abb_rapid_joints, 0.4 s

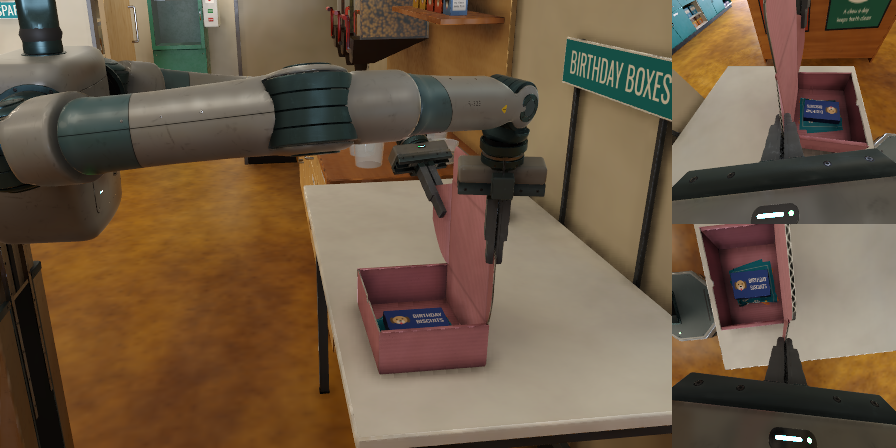R joints 101 25 -107 62 110 -77 -42, 776 -192 1036, 4 13 -99, 97 -24 1, 2. L joints 78 39 -83 74 121 -50 -56, 773 124 1000, 22 -76 -62, -96 -27 0, 3. Torso joints 743. Base. Camera 431 -1154 1474, 8 93 -36, 100 -9 -1
T_ROB_R: MoveAbsJ [100.9,24.9,-107.2,61.9,109.7,-77.4,-42.4], vmax, fine, tool0;
T_ROB_R: g_MoveTo 2.0;
T_ROB_L: MoveAbsJ [77.6,38.8,-82.5,73.8,121.3,-50.0,-55.8], vmax, fine, tool0;
T_ROB_L: g_MoveTo 2.5;
Set_torso [742.9];
Set_base [0.0,0.0,0.0];

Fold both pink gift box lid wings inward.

T_ROB_R: MoveAbsJ [103.0,26.6,-109.7,69.2,107.9,-73.7,-17.6], vmax, fine, tool0;
T_ROB_R: g_MoveTo 3.2;
T_ROB_L: MoveAbsJ [87.1,43.6,-100.1,92.2,97.6,-26.6,-12.7], vmax, fine, tool0;
T_ROB_L: g_MoveTo 4.3;
